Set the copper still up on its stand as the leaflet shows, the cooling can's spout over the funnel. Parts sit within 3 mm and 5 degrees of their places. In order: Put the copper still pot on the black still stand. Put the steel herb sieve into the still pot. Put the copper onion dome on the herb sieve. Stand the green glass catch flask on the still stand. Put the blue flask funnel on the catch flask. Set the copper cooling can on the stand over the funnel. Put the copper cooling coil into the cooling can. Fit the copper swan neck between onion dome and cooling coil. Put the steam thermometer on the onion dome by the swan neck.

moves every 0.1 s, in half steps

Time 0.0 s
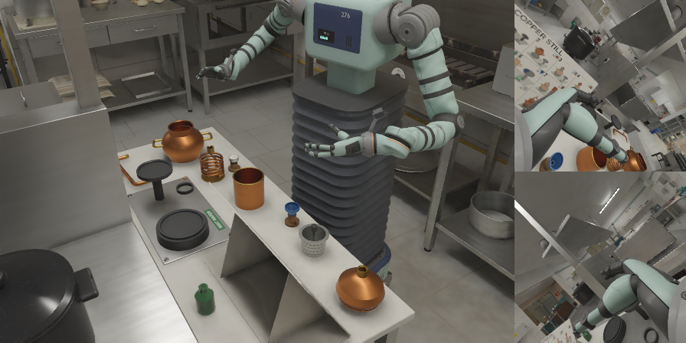C533 R460647633526487404404489475081t513490603i518589604m503590605e515633731 L539650521431499573571475566080t513510603i518411604m503411605e638661554

R500498500 L500498500
L497496495496502498500
L493492490490504497500
L488488484484508494500
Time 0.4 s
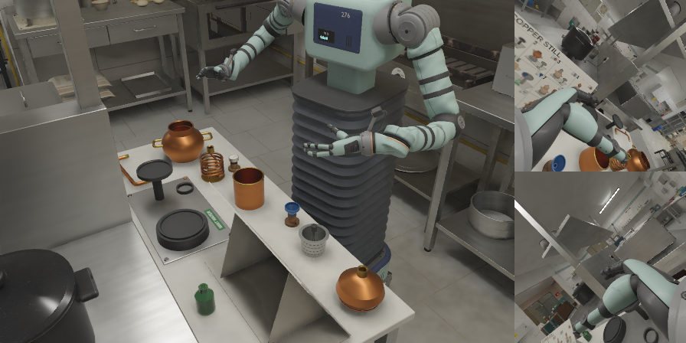C533 R459647633526487404404489475081t513490603i518589604m503590605e515633731 L538650520433504574572477566080t513510603i518411604m503411605e638660552

L485484479478510493500
L482482474474510491500
L479482473471512491500
L479482473470514492500
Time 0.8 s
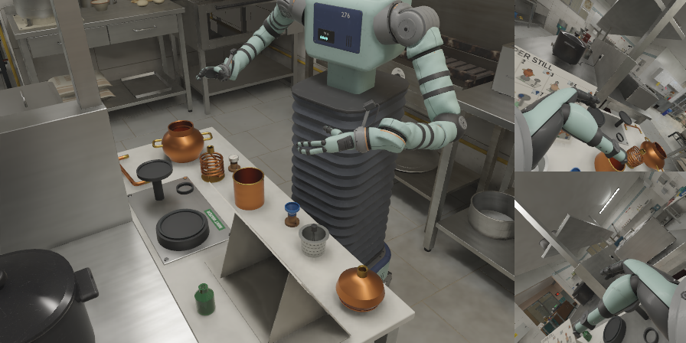C533 R459647633526487404404489475081t513490603i518589604m503590605e515633731 L534647514441523577577485563080t513510603i518411604m503411605e634656540

L478480472469514490500
L478480472470512489500
L479480473470512489500
L478480476469514490500
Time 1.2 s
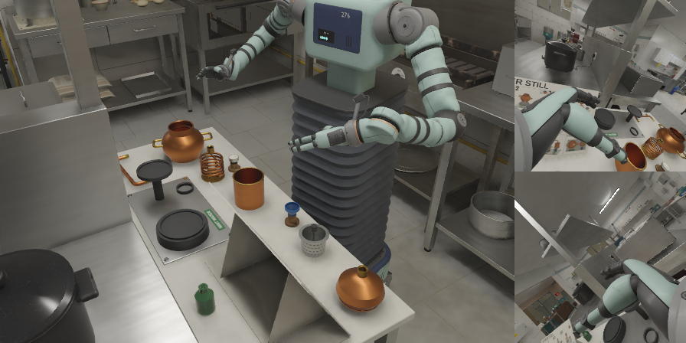C533 R459647633526487404404489475081t513490603i518589604m503590605e515633731 L529644508452545575582493557080t513510603i518411604m503411605e628649529

L478480476470512492500e464472462
L479480478473510492500e465474468
L482484481475510493500e470474472
R503496500 L487486485480508492500e477476477
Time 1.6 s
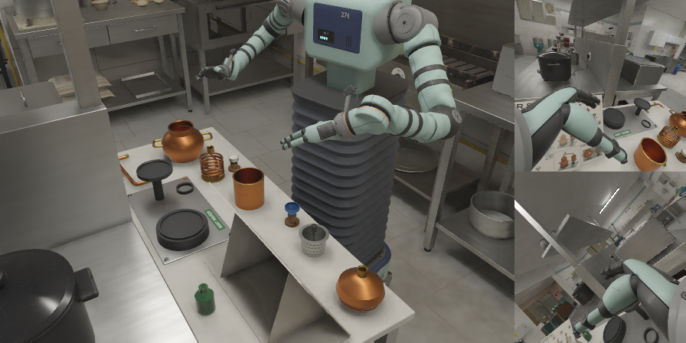C533 R459647633526487404404489475081t513490603i518589604m503590605e515633731 L525641503462562568587499550080t513510603i518411604m503411605e620642521

L491488487484506494500
L497492492490504497500
L499496498
hold
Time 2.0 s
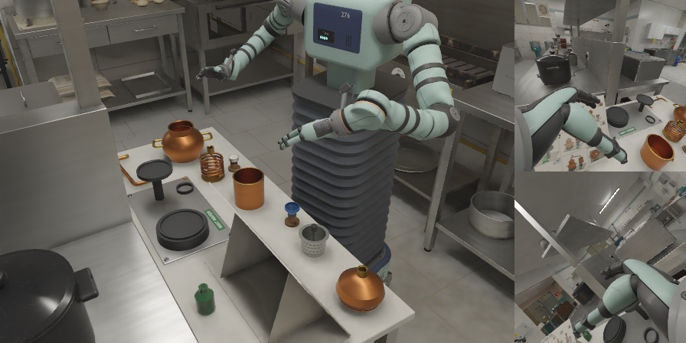C533 R459647633526487404404489475081t513490603i518589604m503590605e515633731 L524641502465567566588499548080t513510603i518411604m503411605e618640519

hold
L503496500
hold
hold
L504494502
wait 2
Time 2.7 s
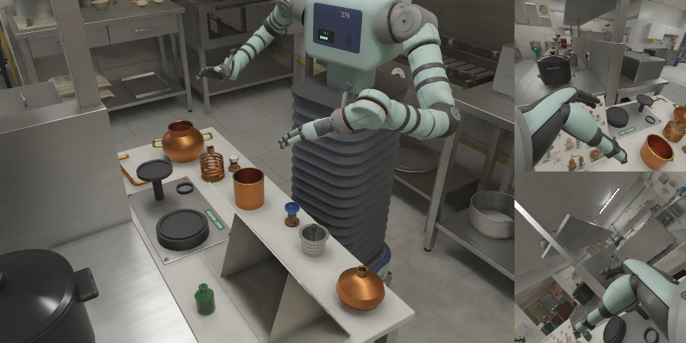C533 R459647633526487404404489475081t513490603i518589604m503590605e515633731 L524640502465567566588499548080t513510603i518411604m503411605e618640519

hold
B500499496
B498495486
B496489473
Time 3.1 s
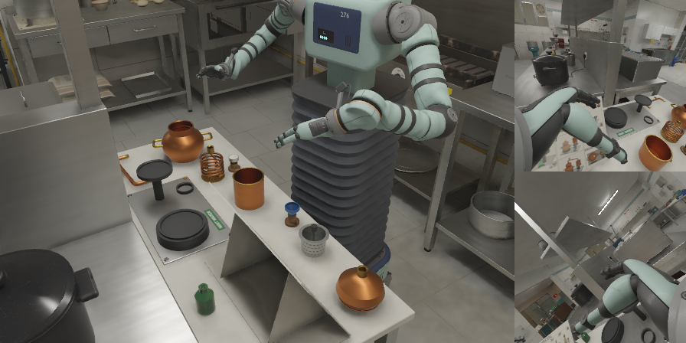C533 R459647637523488404403489478081t513490603i518589604m503590605e517633733 L520640504466566567589499545080t513510603i518411604m503411605e616640519

B495485461
B493481449
B491477440
L501496504498500501500 B490474433
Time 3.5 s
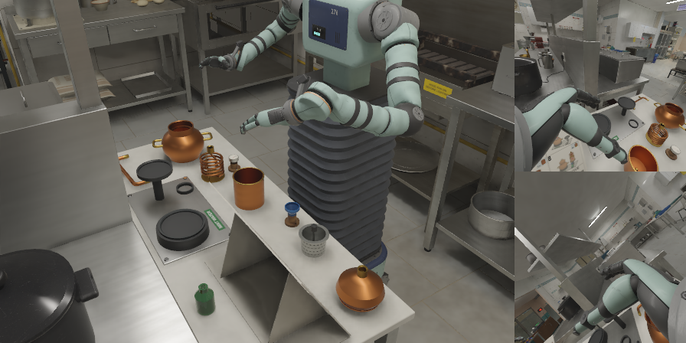C533 R459647665507487401401489494081t513490603i518589604m503590605e530633749 L497640524478567571595500530080t513510603i518411604m503411605e596640522

B490473428
B490473426
B489473427
B490474431
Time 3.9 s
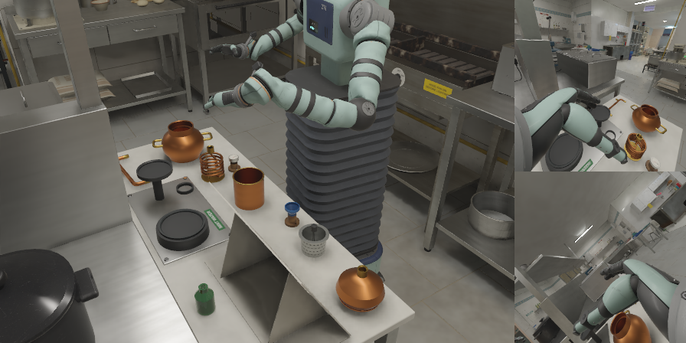C533 R466647703485487402402489517081t513490603i518589604m503590605e554633768 L471640557494567574600500508080t513510603i518411604m503411605e568640532

B491476437
B492479445
B494483455
B496487467
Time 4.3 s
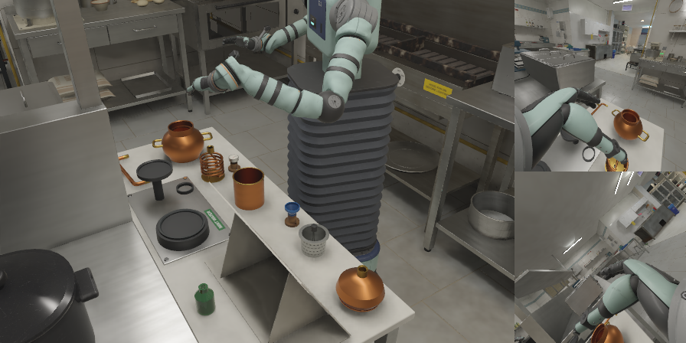C533 R476647728470487406406489532081t513490603i518589604m503590605e575633779 L458640583506567574600500492080t513510603i518411604m503411605e548640544

B497492480
hold
hold
hold
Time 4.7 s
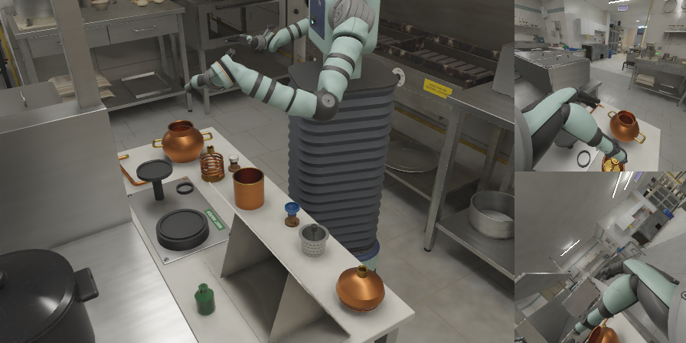C533 R478647731467487406407489534081t513490603i518589604m503590605e580633781 L457640586507567574599500490080t513510603i518411604m503411605e544640547

hold
hold
hold
hold
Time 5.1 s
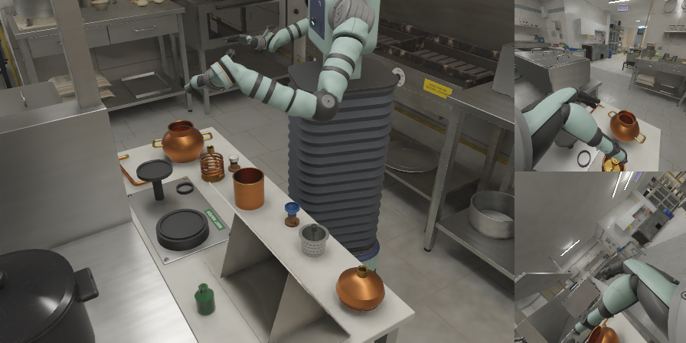C533 R478647731467487406407489534081t513490603i518589604m503590605e579633781 L457640586507567574600500490080t513510603i518411604m503411605e544640547

R502504499 L502504499e503500493
R502512499e495506506 L502514499e504502485
R502520499e492512510 L502524499e505510482
R502528499e493522507 L502528499e503518480
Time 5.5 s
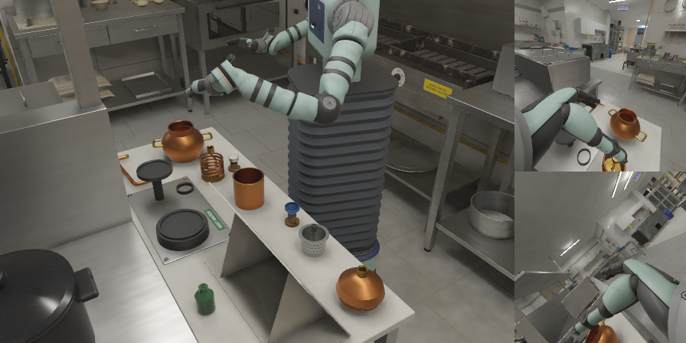C533 R478651731467487406407489534081t513490603i518589604m503590605e578635782 L457645586507567574600500490080t513510603i518411604m503411605e545641545

R500538500e493530505 L500536500e502526482
R500544500e493532505 L500544500e501532484
R500550500e491534504 L502550499e502534486
R503544500e494534502 L502546499e502534486
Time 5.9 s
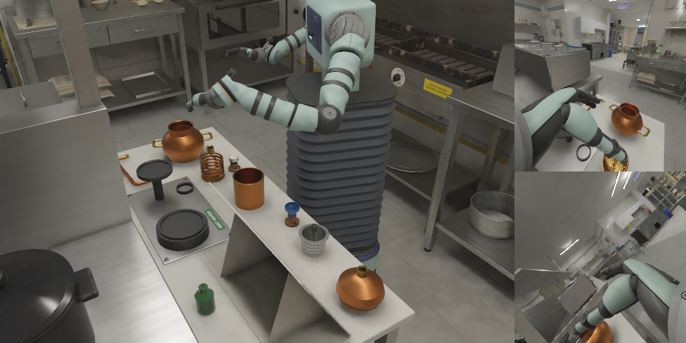C533 R477663731467487406407489534081t513490603i518589604m503590605e576642782 L457656586507567574600500490080t513510603i518411604m503411605e546648541

R503540500500500500500e497532502 L502540499e499534488
R502538499e494532502 L503538500502500499500e499534488
R502534499e495530503 L503534500e499534488
R503536500500500500500e497530502 L502536499e499534488
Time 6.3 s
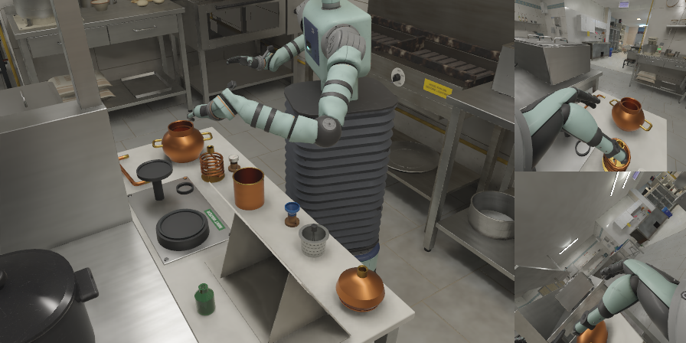C533 R477672731467487406407489534081t513490603i518589604m503590605e575649783 L457665586508566574600499490080t513510603i518411604m503411605e546655539

R503540500e496532501 L502538499e499534488
R502538499e494530502 L503538500e498534490
R502534499e494530502 L503534500e498534490
R501536502e496530501 L503536500500500500500e498534490
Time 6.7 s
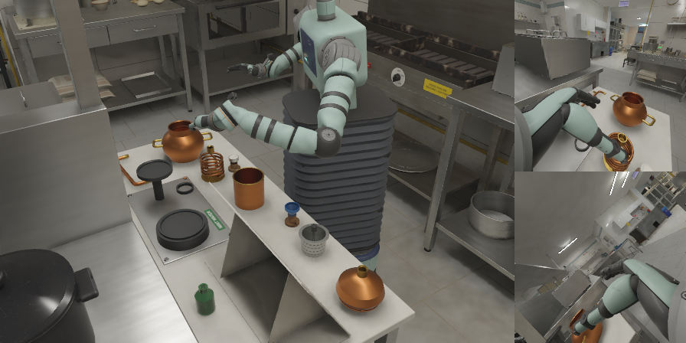C533 R477681731467487406407489534081t513490603i518589604m503590605e574656783 L456674586508567574600499490080t513510603i518411604m503411605e546663536

R501538502500500500500e493530500 L502538499e498534490
R502536499e494528502 L502536499e498534490
R502536499e493530500 L502538499e498534490
R503536500e494530499 L503536500e496532488
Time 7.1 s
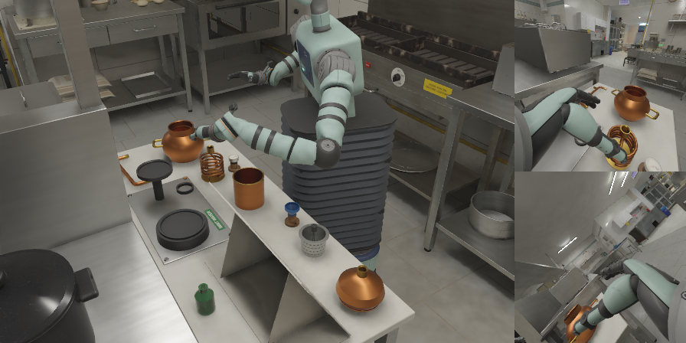C533 R477690731467488406407489534081t513490603i518589604m503590605e573662783 L456683586508567574600499490080t513510603i518411604m503411605e546670534

R503538500e493530500 L501536502e496534488
R503538500e493530500 L503538500e496536488
R500536500e493530500 L503538500e496536488
R500538500e492532499 L503538500e496534488
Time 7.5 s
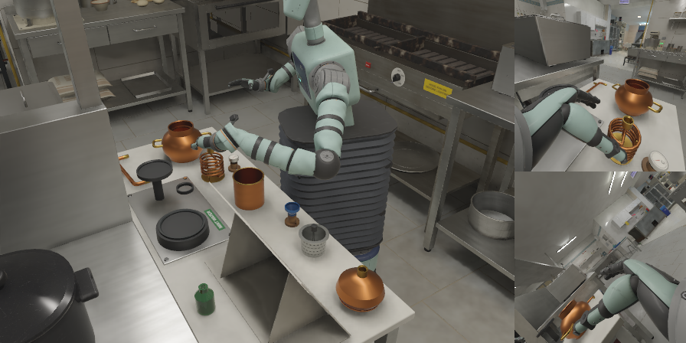C533 R477699731467488406407489534081t513490603i518589604m503590605e571669783 L456692586508567574600499490080t513510603i518411604m503411605e545678531

R503540500e492530499 L502538499e496532488
R503536500e490528500 L502536499e496530488
R502534499e490526500 L503534500e495530486
R502534499e490528500 L501534502e495530486
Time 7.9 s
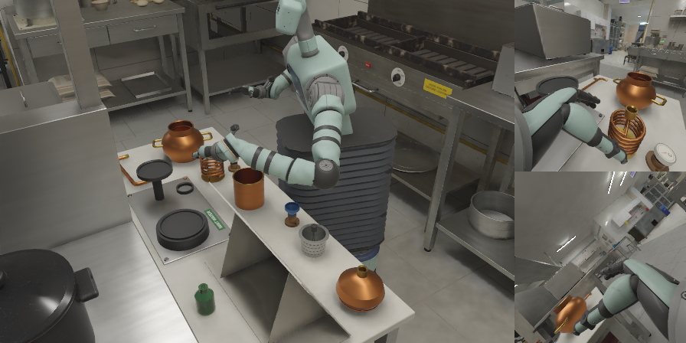C533 R477706731467488406407489534081t513490603i518589604m503590605e569675783 L457700586508567574600499490080t513510603i518411604m503411605e545685528

R503534500e490526500 L503532500e495528486
R503528500e490522500 L503526500e497522485
R503520500e492516499 L503516500e495516486
R503508500e493510500 L503508500e499506491
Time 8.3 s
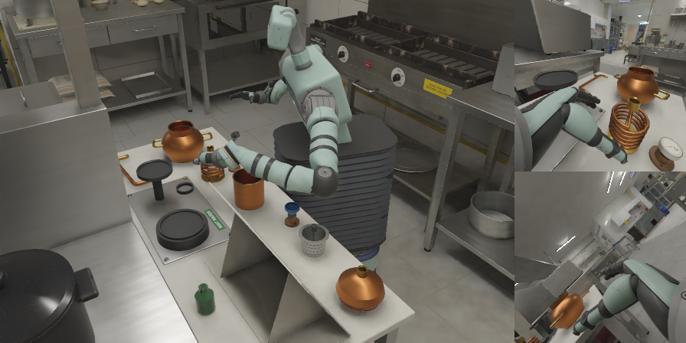C533 R477713731467488406407490534081t513490603i518589604m503590605e568679783 L456707586508567574600499490080t513510603i518411604m503411605e544689524

R503500500500500503500e494504502 L504500502500500503500e499496496
L506496501
hold
hold
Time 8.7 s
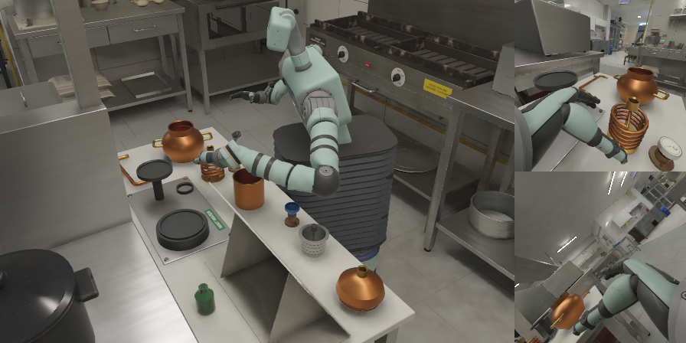C533 R478713731467487406407488534081t513490603i518589604m503590605e567679783 L457706586507567574600501490080t513510603i518411604m503411605e545688524

hold
R503486500504496499500
R504470502512490499500
R505462504518486497500
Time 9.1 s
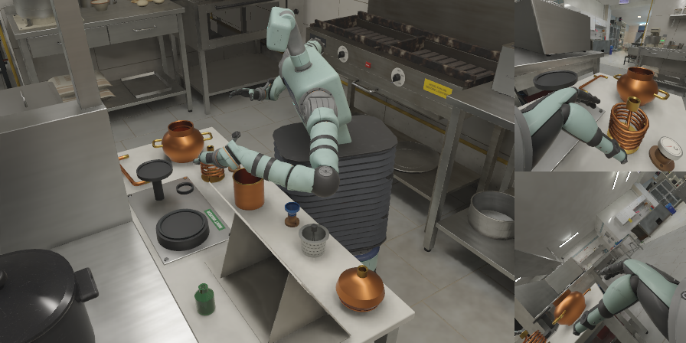C533 R478710731471492405405488530081t513490603i518589604m503590605e566674784 L457706586507567574600500490080t513510603i518411604m503411605e545688524

R505460504520484498500
R504462502522482499500e485438506
R504466502524480500500e491446501
R505470504526480499500e492450499
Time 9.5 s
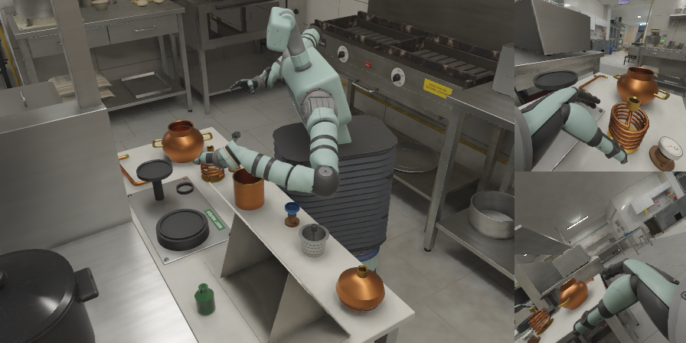C533 R479702732486512402402485512081t513490603i518589604m503590605e563659786 L457706586507567574600500490080t513510603i518411604m503411605e545688524

R506470501526480499500e508472494
R506470501526478499500e519496492
R505472504526478499500e515502494
R505472504526480499500e509500496
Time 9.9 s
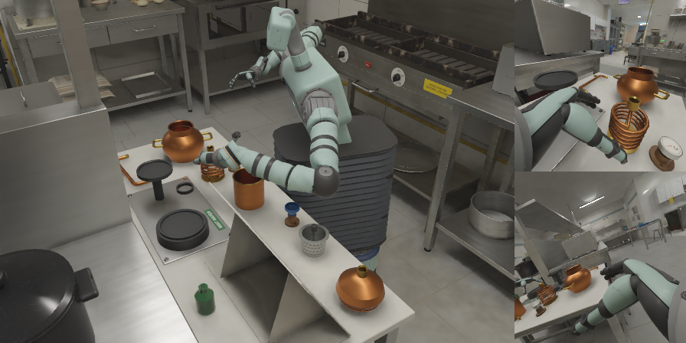C533 R481697732502533406401486493081t513490603i518589604m503590605e566654784 L457706586507567574600500490080t513510603i518411604m503411605e545688524

R504470502526480499500e504498499
R506470501527480496500e498498501
R506470501527480496500e492496503
R506472501526480499500e485492503
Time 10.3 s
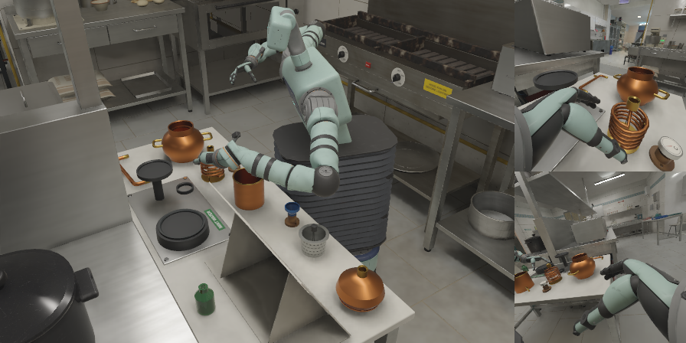C533 R482692733516549414403491477081t513490603i518589604m503590605e567653784 L457706586507567574600500490080t513510603i518411604m503411605e545688524

R504472502526480499500e483490504
R504476499523482498500e482492505
R504478499519484499500e483494507
R506482501514488500500e485494506
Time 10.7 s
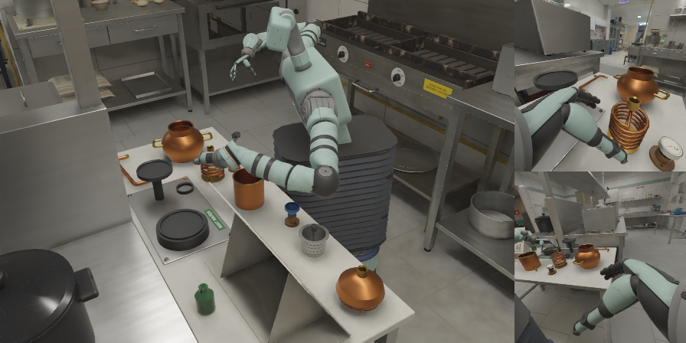C533 R483687733527563428407498463081t513490603i518589604m503590605e564651784 L457706586507567574600500490080t513510603i518411604m503411605e545688524

R503486500510492498500e486496505
R503492500506496498500e490498502
Re494500502
hold
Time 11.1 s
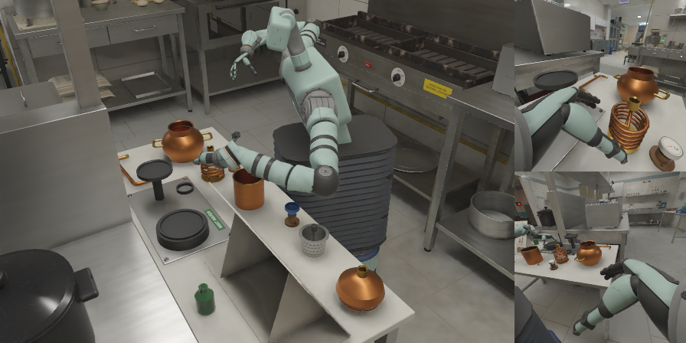C533 R483686734531567432409501460081t513490603i518589604m503590605e563651785 L457706586507567574600500490080t513510603i518411604m503411605e545688524

hold
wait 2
R502496499
hold
R504496499
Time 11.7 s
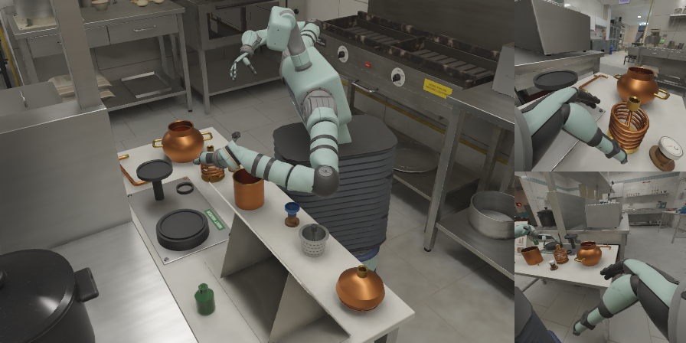C533 R483686733530567432409501460081t513490603i518589604m503590605e563651785 L457706586507567574600500490080t513510603i518411604m503411605e545688524

hold
hold
hold
R500498500500498503500
R500500500501496504500
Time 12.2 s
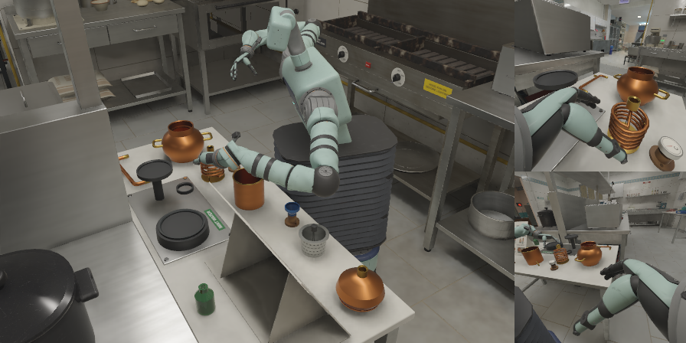C533 R483685733530567432409500459081t513490603i518589604m503590605e563651785 L457706586507567574600500490080t513510603i518411604m503411605e545688524

R499502498502490510500
R497504495505484521500
R493508493508476529500
R489512491509470538500
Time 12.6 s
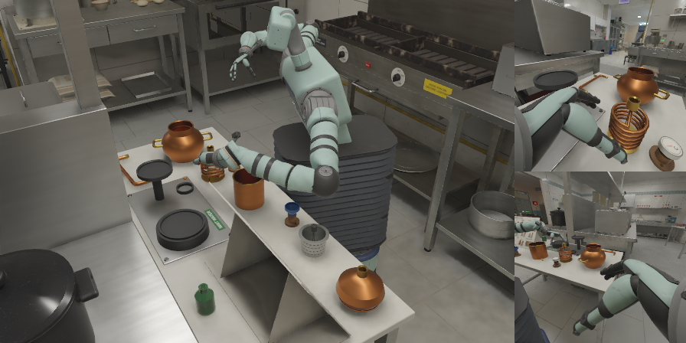C533 R482687733528574438415489448081t513490603i518589604m503590605e560654786 L457706586507567574600500490080t513510603i518411604m503411605e545688524

R485514489511464546500e466540514
R481514487512458552500e457544515
R474516484515452560500e450542516
R467514481518446571500e443538513
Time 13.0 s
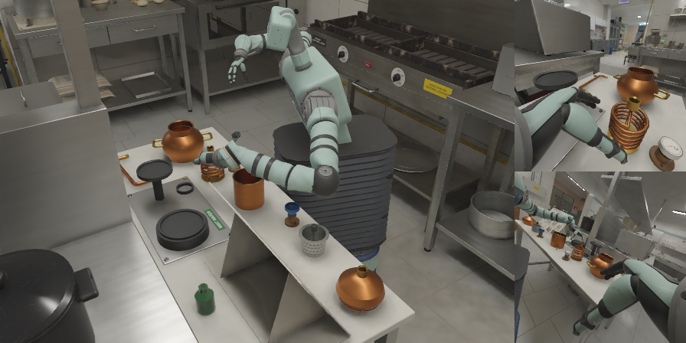C533 R476692730513587453446467423081t513490603i518589604m503590605e551663790 L457706586507567574600500490080t513510603i518411604m503411605e545688524

R461512479520442577500e434536510
R453506475521438583500e424534507
R448500471524434590500e419526503
R443492467525430598500e421516502
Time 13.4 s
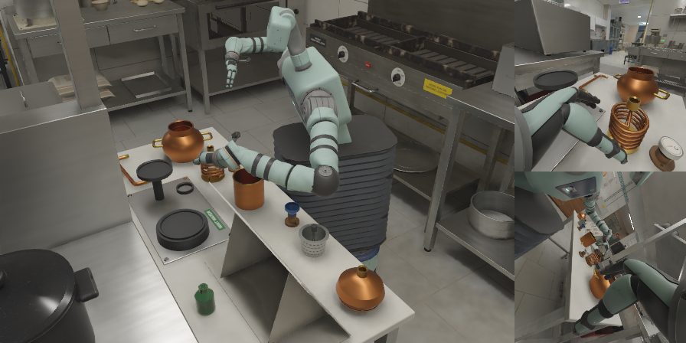C533 R465694725474590466511467406081t513490603i518589604m503590605e536670791 L457706586507567574600500490080t513510603i518411604m503411605e545688524

R439482465527426601500e419508496 Le496502501
R436472464529424604500e417500493 Le496502501
R438460463532422605500e420488488 Le496502501
R439450462535420605500e424478485 Le498502501
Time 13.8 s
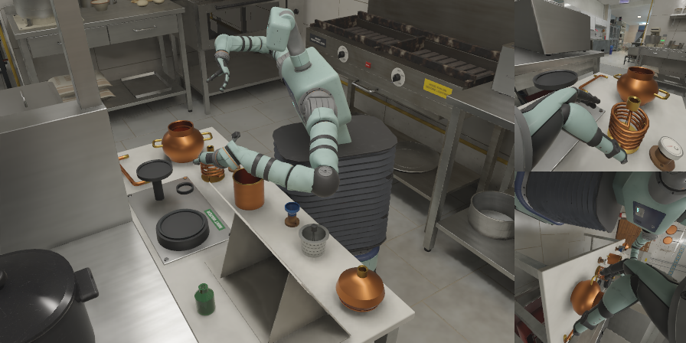C533 R449688717436562455569521431081t513490603i518589604m503590605e518670790 L457706586507567574600500490080t513510603i518411604m503411605e545688524

R445440463536418607500e432468484
R450430467540418606500e442458484
R458424471545420603500e451458483
R467416477547424599500e462446480
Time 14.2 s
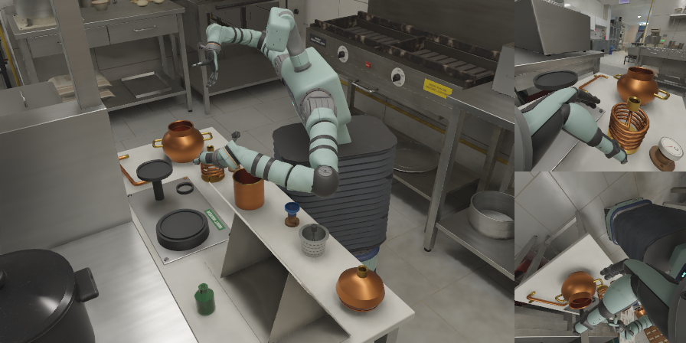C533 R437672708439528426549587492081t513490603i518589604m503590605e505662786 L457706586507567574600500490080t513510603i518411604m503411605e545688524

R475420486550428592500e473450482
R481418494554430587500e484448484
R486418500554436580500e494452487
R493420507555442574500e502454489
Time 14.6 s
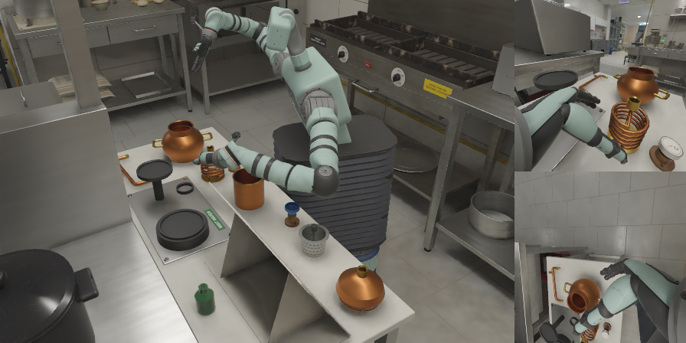C533 R432655706466530411478590538081t513490603i518589604m503590605e502650782 L457706586507567574600500490080t513510603i518411604m503411605e545688524

R499424516557448567500e509458491
R504430524554456560500e513466494
R507434527551462552500e517472496
R507440531548468544500e518476497
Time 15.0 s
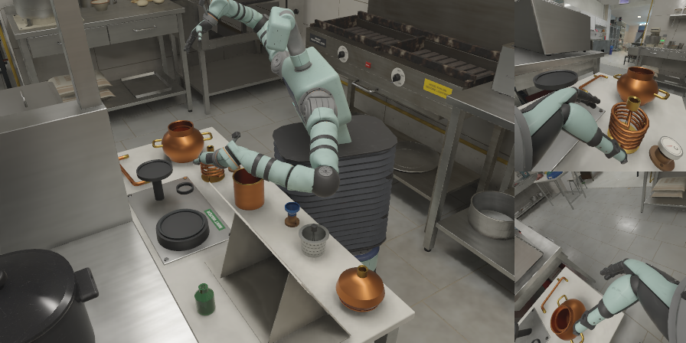C533 R433640710478555419429547551081t513490603i518589604m503590605e505641781 L457706586507567574600500490080t513510603i518411604m503411605e545688524

R509448533544474538500
R509456530539480531500e514486500
R512462528534484525500e506496501
R510468525528488519500e508496501
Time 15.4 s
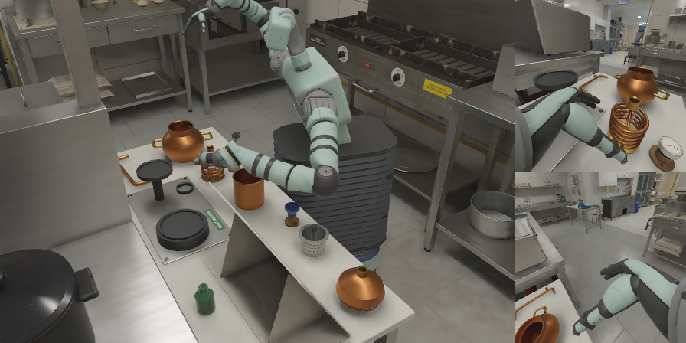C533 R434631717475572435413512547081t513490603i518589604m503590605e509637781 L457706586507567574600500490080t513510603i518411604m503411605e545688524

R508476519520492515500e508496501
R506486513512494511500e504500502
R505492507e498502501
Re494502499
